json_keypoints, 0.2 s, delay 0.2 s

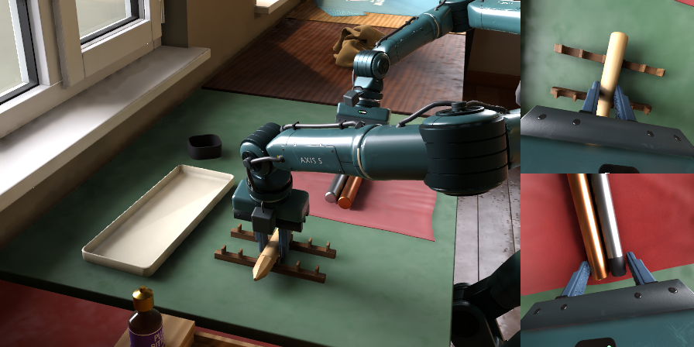R 447 -114 796, 1 35 -94, 100 -1 0, 65. L 512 286 810, 0 -26 -97, -100 2 -1, 25. Base. Camera 279 1093 1380, 27 -85 -46, -95 -32 2
{"right": {"points": [446.1, -155.5, 908.5, 404.4, -113.3, 795.9, 489.1, -114.2, 796.0]}, "left": {"points": [511.9, 317.4, 925.8, 489.5, 286.9, 809.7, 534.3, 285.9, 810.0]}, "base": [0.0, 0.0, 0.000]}

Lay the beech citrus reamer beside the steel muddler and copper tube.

{"right": {"points": [446.0, -155.7, 909.8, 404.4, -114.4, 796.9, 489.2, -115.2, 797.2]}, "left": {"points": [510.8, 310.5, 956.7, 491.2, 280.1, 840.6, 530.1, 279.2, 840.8]}}
